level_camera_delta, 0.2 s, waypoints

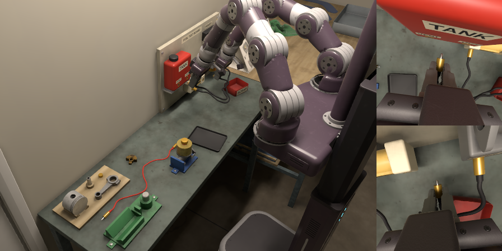R 173 871 1429, -24 96 16, 55 0 84, 13. L 44 786 1222, -29 94 19, 55 0 84, 13. Base. Camera 959, 2 64 77, 100 -3 0

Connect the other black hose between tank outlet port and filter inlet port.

R494500492500500500487 L502500508500500500488 B500500500
